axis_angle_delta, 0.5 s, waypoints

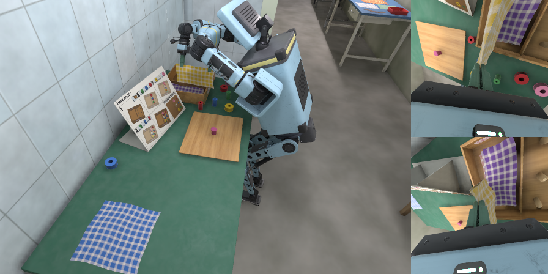R 596 24 220, -7 38 -92, 14 -91 -39, 2. L 419 -4 220, -6 37 -93, 15 -91 -38, 2. Base. Camera -90 1245 912, 28 -67 -68, -91 -41 3

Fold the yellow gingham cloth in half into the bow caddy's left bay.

right position: -0.2 0.0 0.1; rotation: 0.13 -0.99 0.00 0.4; gripper: 0.0
left position: -0.2 0.0 0.1; rotation: 0.15 -0.88 -0.46 0.1; gripper: 0.0
base: 3.6 0.1 0.0
